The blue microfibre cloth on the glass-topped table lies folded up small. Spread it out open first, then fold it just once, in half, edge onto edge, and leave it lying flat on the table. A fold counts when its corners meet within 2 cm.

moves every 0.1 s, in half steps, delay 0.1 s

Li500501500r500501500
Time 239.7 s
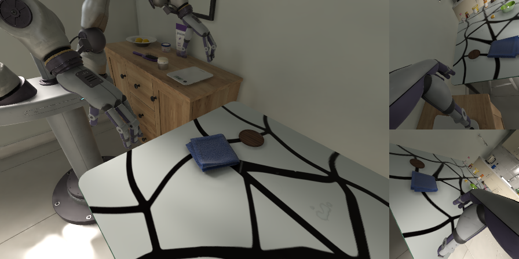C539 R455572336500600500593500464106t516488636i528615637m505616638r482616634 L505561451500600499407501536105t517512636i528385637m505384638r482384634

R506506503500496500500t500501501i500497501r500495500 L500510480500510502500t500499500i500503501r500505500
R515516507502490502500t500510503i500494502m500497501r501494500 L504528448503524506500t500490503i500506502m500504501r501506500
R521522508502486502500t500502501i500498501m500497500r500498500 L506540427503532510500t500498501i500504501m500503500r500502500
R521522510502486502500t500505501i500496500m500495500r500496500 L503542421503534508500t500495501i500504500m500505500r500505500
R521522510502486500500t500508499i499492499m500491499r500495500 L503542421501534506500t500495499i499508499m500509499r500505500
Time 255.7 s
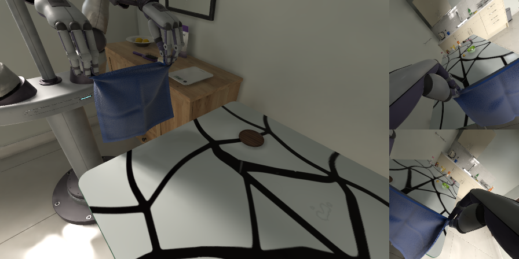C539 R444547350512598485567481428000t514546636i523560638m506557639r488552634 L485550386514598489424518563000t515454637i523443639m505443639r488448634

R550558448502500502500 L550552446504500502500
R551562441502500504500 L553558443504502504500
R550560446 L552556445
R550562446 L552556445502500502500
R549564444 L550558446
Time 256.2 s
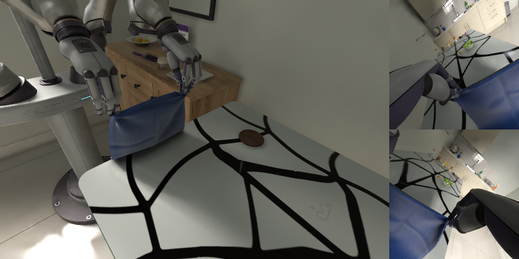C539 R456561337510599486567483428000t514546636i523560638m505557639r488552634 L497564373511599491424514564000t515454637i523443639m505443639r488448634

R549564444500500500500 L550560446
R548564448 L550560448500502500500
R548566448 L548560450
R546566448498500498500 L548560450498500498500
R546566448496500496500 L548562450498498496500
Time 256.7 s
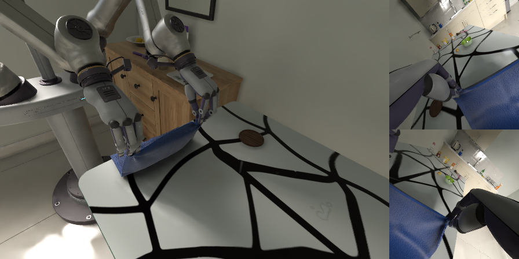C539 R471580322510599486567483428000t514546636i523560638m505557639r488552634 L511582357510599492425513565000t515454637i523443639m506443639r488448634

R546568448496498494500 L548562450498498496500
R546568450496498494500 L546560450496500494500
R544568448496500494500 L546562450496500494500
R542564454495500492500 L544560454496498494500
R538560457493500491500 L540556456495498492500
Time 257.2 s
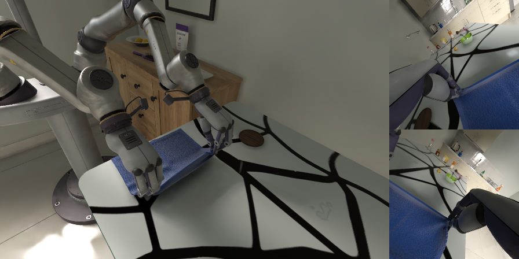C539 R483598308514598483567478429000t514546636i523560638m506557639r488552634 L523599344513599489425517564000t515454637i523443639m506443639r488448634

R533552463493502493500 L535546465495498492500
R526542470495502492500 L528536470494498495500
R524536474495502492500 L526530474494498495500
R518528478496502494500 L520526478
R511518489 L513516487498500496500
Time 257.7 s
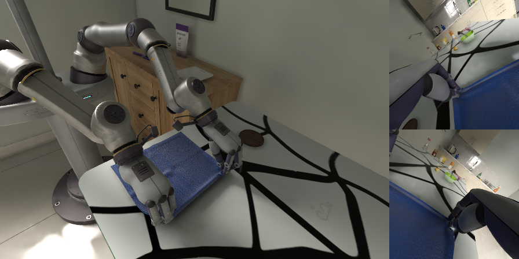C539 R490608301519596479565471429000t514546636i523560638m505557639r488552634 L530609337518597486425523562000t515454637i523443639m505443639r488448634

R503506494498500496500t507534483m500487493 L505504494498500498500i498525489m500512493r500499500
Rt505522490i499486494m500495496r499506500 Lt504474488i499512495m500505496r499494500
Rt503499498i500503498m500506498r499514500 Lt502499497i500497499m500492500r499487500
R502500500t502484500i501513499m500514500r499517500 Lt501514499i501490499m500488500r499484500
Rt503480501i501514499m500512500r498517500 Lt501519500i502484500m500484500r498483500
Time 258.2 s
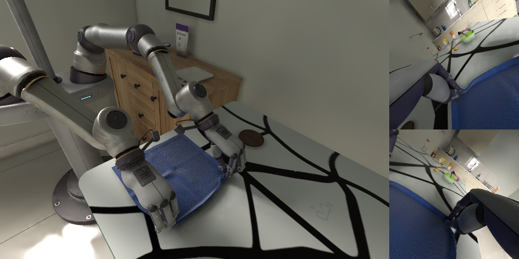C539 R491610300521595477564469430005t516543635i524565637m506564637r487565634 L532610336518597485425524561003t516457636i523438639m505436638r487435634

Rt501483501i501512500m500511500r499509500 L500500500t501518500i502484499m500488499r499491499
Rt500494501i500504501m500506500r500505500 Lt500508500i501492499m500494499r500495499
Lt500501500i500499499
Li500501500r500499500
Rt500501500i500499500
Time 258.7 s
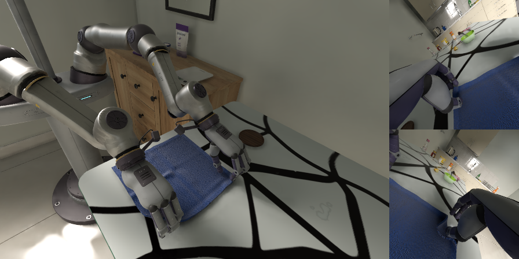C539 R491610300521595477564469430031t516528637i525575638m506575638r486575634 L532610336518597485425524561031t516472636i525425638m506425638r486425633

hold
hold
hold
hold
R509496487491500493500 L513496489493500493500
